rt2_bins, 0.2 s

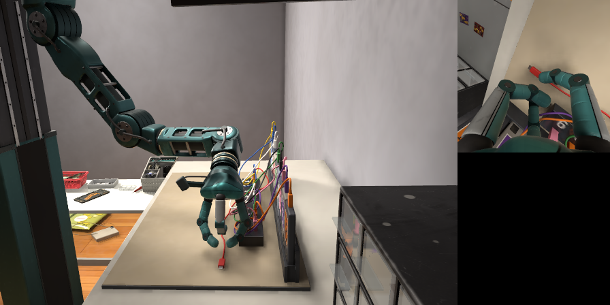R 579 -223 52, 6 -45 -89, -12 88 -45, 20, tips 0 18 115, 16 9 146, -16 9 145. Base. Camera 759 -858 436, -23 93 -27, 97 24 -3

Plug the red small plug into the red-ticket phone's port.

0 129 124 124 128 128 130 205 128 117 133 127 128 126 129 128 126 128 128 128
